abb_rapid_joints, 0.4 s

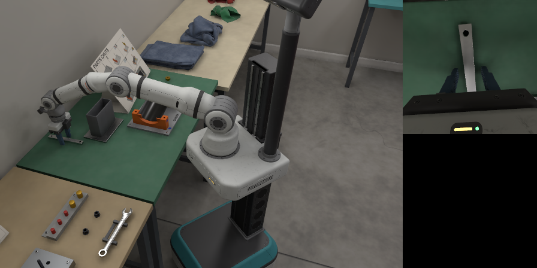R joints 46 72 46 0 61 1, 574 -525 13, 0 0 -100, -73 -68 0, 47. Torso joints 577. Base. Camera 688 864 1134, -40 -64 -66, -85 53 0
MoveAbsJ [45.7,72.4,46.4,0.2,61.3,1.3], vmax, fine, tool0;
g_MoveTo 46.9;
Set_torso [577.1];
Set_base [0.0,0.0,0.0];

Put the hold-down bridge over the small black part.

g_MoveTo 6.9;
